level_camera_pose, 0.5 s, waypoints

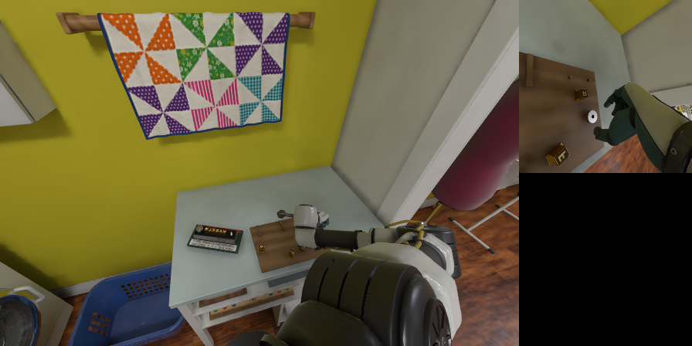R 235 713 498, 27 95 -13, 43 0 90, 29, tips 16 17 124, 15 77 125, 6 44 74, -10 41 66, -21 39 60. Base. Head -50 39. Camera 770, 0 63 78, 100 0 0
R559678375527595487543500590029t500500500i500500500m500500500r500500500l500500500 B500500500 E500500

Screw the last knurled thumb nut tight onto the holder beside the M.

R558678375l500500499
